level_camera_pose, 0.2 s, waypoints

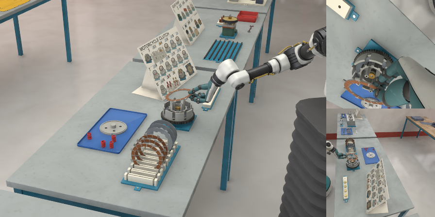R 137 897 1841, -92 26 29, 24 97 -8, 0, tips 15 39 124, 24 52 126, 6 52 126, -10 43 56, -22 42 51. Base. Camera 1054, 0 47 88, 100 -1 0
R534724710408526529524597492000t500500500i500500500m500500500r500500500l500500500 B500500500

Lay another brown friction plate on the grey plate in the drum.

R534726711408526529525596491000t502517493i497490496m500492496l501500500
